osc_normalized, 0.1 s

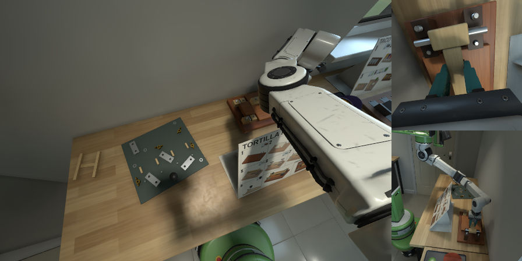R 822 -381 122, 0 0 -100, -100 -1 0, 29. Base. Head -17 63. Camera 503 176 619, 43 -13 -89, -29 -96 0

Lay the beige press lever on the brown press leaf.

[0.009, 0.002, -0.020, 0.000, 0.000, 0.000, 0.62, 0.000, 0.000, 0.000, 0.000, 0.000]
